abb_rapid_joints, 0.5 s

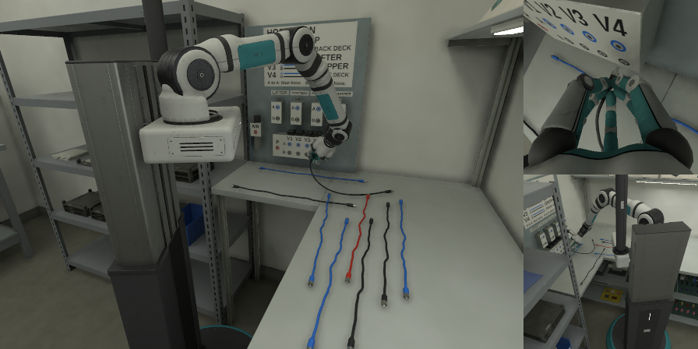R joints -39 73 70 72 48 38, 482 566 98, -27 69 -67, 44 -53 -72, 10, tips 0 -13 146, 12 -4 147, 8 10 147, -7 11 146, -13 -4 147. Torso joints 895. Base. Camera 224 -713 530, 1 93 -37, 100 -2 -2
MoveAbsJ [-38.6,73.1,69.7,72.3,48.1,38.0], vmax, fine, tool0;
g_MoveTo 9.9;
Set_thumb [0.0,-13.1,146.5];
Set_index [12.1,-3.8,146.9];
Set_middle [7.8,10.5,146.5];
Set_ring [-7.0,10.6,146.4];
Set_little [-12.6,-4.1,146.8];
Set_torso [895.3];
Set_base [0.0,0.0,0.0];

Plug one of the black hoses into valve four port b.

MoveAbsJ [-39.4,72.8,68.9,71.0,46.0,42.7], vmax, fine, tool0;
g_MoveTo 8.3;
Set_thumb [0.0,-12.9,146.4];
Set_index [11.4,-3.9,145.8];
Set_middle [7.2,10.8,146.1];
Set_ring [-11.0,0.7,142.8];
Set_little [-3.8,4.8,140.2];
Set_base [0.0,0.1,0.0];
